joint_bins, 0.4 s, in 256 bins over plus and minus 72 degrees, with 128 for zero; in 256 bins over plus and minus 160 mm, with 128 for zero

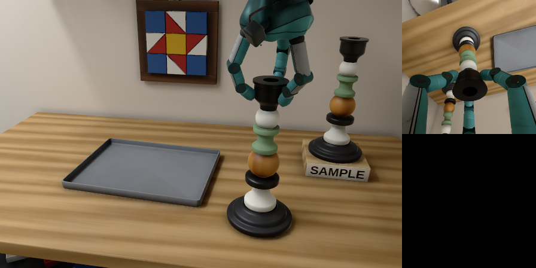R joints 9 64 38 -33 -108 -67, 665 -138 1091, 21 2 -98, 59 79 15, 42, tips 0 -29 151, 26 15 151, -26 15 151. Torso joints 792. Base. Camera 129 -210 1249, 87 30 -40, 33 -94 1

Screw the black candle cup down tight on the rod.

128 134 114 132 126 146 48 128 128 128 128 128 128 128 128 128 128 128 128 128
